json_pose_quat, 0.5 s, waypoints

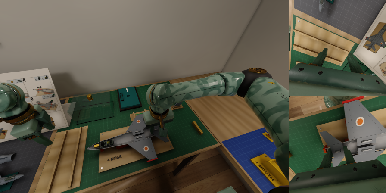R 400 -140 860, 0 -1 -100, 0 100 -1, 35. L 481 296 893, 0 -1 -100, 98 18 0, 64. Base. Camera 185 -23 1287, 70 -20 -68, -28 -96 0
{"right": {"position": [0.400, -0.140, 0.860], "rotation": [0.001, -0.002, 1.000, -0.006], "gripper": 0.035}, "left": {"position": [0.481, 0.296, 0.893], "rotation": [0.004, 0.639, 0.769, -0.003], "gripper": 0.064}, "base": [0.000, 0.000, 0.000]}

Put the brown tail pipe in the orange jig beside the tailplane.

{"right": {"position": [0.400, -0.140, 0.865], "rotation": [0.000, -0.002, 1.000, -0.006], "gripper": 0.050}}
